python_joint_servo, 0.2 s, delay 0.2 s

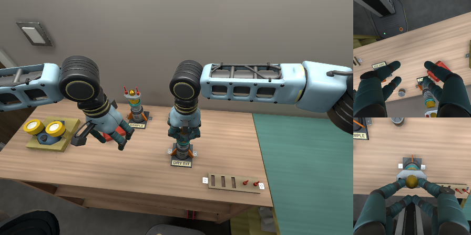R joints 96 11 -101 95 95 -80 167, 410 33 1025, 0 0 -100, 12 -99 0, 20, tips 18 -18 131, 19 17 131, -19 6 127, -19 -7 127. L joints 102 72 -103 136 92 -87 -40, 346 232 1056, 0 0 -100, 23 97 0, 46, tips 19 31 131, 19 -31 131, -19 -31 131, -19 31 131. Torso joints 788. Base. Camera 128 14 1480, 60 9 -79, 15 -99 0
right.servo_j([1.672, 0.196, -1.761, 1.666, 1.651, -1.391, 2.909])
right.gripper.move(0.020)
right.move_thumb(0.018, -0.018, 0.131)
right.move_index(0.019, 0.017, 0.131)
right.move_middle(-0.019, 0.006, 0.127)
right.move_ring(-0.019, -0.007, 0.127)
left.servo_j([1.786, 1.257, -1.790, 2.366, 1.604, -1.512, -0.704])
left.gripper.move(0.046)
left.move_thumb(0.019, 0.031, 0.131)
left.move_index(0.019, -0.031, 0.131)
left.move_middle(-0.019, -0.031, 0.131)
left.move_ring(-0.019, 0.031, 0.131)
torso.move(0.788)
base.move(0.000, 0.000, 0.000)

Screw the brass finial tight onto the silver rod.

right.servo_j([1.665, 0.227, -1.757, 1.674, 1.642, -1.398, 2.281])
right.gripper.move(0.032)
right.move_thumb(0.018, -0.024, 0.131)
right.move_index(0.019, 0.024, 0.131)
right.move_middle(-0.019, 0.019, 0.130)
right.move_ring(-0.019, -0.018, 0.130)
left.servo_j([1.786, 1.257, -1.790, 2.365, 1.604, -1.512, -0.705])
